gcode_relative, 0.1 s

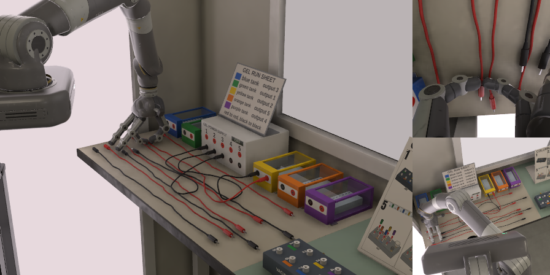R 369 533 785, -4 -2 -100, -93 -36 5, 2, tips 0 -13 158, 30 124 158, 0 12 160, -30 125 157. Base. Camera 293 -1493 1590, 13 92 -36, 99 -14 -1

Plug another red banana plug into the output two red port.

G91 G1 X0.0 Y0.0 Z0.0 A0.0 B0.0 C0.0 S0.0
M100 (thumb) 0.0 2.0 -0.9
M100 (index) 0.0 -2.6 1.9
M100 (middle) 0.0 -2.8 -1.7
M100 (ring) 0.0 -3.0 2.5
